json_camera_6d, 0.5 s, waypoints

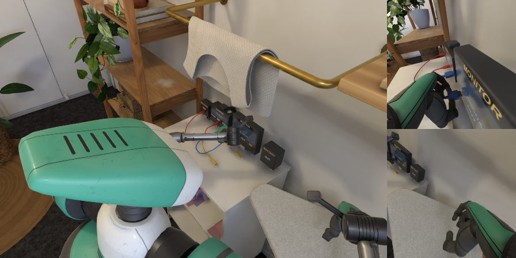R 369 267 702, -9 69 72, 67 -49 56, 15, tips 17 25 106, 17 68 108, 7 43 74, -10 40 66, -21 39 59. L 175 50 1218, 38 46 81, 60 54 -59, 7, tips 16 -32 106, 18 -63 109, 7 -45 63, -10 -44 55, -22 -42 51. Base. Camera 868, -2 -76 -65
{"right": {"position": [0.369, 0.267, 0.702], "rotation": [-0.739, -0.530, 0.415, 0.667, -0.493, 0.558], "gripper": 0.015, "thumb": [0.017, 0.025, 0.106], "index": [0.017, 0.068, 0.108], "middle": [0.007, 0.043, 0.074], "ring": [-0.010, 0.040, 0.066], "little": [-0.021, 0.039, 0.059]}, "left": {"position": [0.175, 0.050, 1.218], "rotation": [0.706, -0.705, 0.068, 0.598, 0.543, -0.589], "gripper": 0.007, "thumb": [0.016, -0.032, 0.106], "index": [0.018, -0.063, 0.109], "middle": [0.007, -0.045, 0.063], "ring": [-0.010, -0.044, 0.055], "little": [-0.022, -0.042, 0.051]}, "base": [0.000, 0.000, 0.000]}

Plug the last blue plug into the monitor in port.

{"right": {"position": [0.369, 0.267, 0.702], "rotation": [-0.739, -0.530, 0.415, 0.667, -0.493, 0.559], "gripper": 0.015, "thumb": [0.017, 0.025, 0.106], "index": [0.017, 0.068, 0.108], "middle": [0.007, 0.044, 0.074], "ring": [-0.010, 0.040, 0.065], "little": [-0.021, 0.039, 0.060]}, "left": {"position": [0.184, 0.049, 1.221], "rotation": [0.705, -0.706, 0.069, 0.600, 0.542, -0.588], "gripper": 0.000, "thumb": [0.022, -0.060, 0.088], "index": [0.025, -0.034, 0.086], "middle": [0.007, -0.045, 0.062], "ring": [-0.010, -0.044, 0.055], "little": [-0.021, -0.042, 0.051]}, "base": [0.000, 0.000, 0.000]}
